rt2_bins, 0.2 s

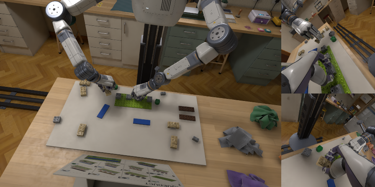R 409 -234 74, 0 -1 -100, -51 86 -1, 26, tips 15 26 124, 23 66 125, 7 66 125, -10 42 56, -22 41 51. L 410 -41 38, -2 -1 -100, -7 100 -1, 28, tips 15 -23 124, 23 -66 126, 7 -67 125, -10 -42 56, -22 -42 51. Base. Camera 1040 -44 851, -63 1 -78, -9 99 9

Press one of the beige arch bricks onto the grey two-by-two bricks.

0 128 139 130 128 128 89 226 128 128 128 128 128 128 128 128 128 128 129 127 128 129 127 128 128 134 128 128 128 154 128 134 128 128 122 128 128 122 128 128 128 128 128 128 128 128 128 128
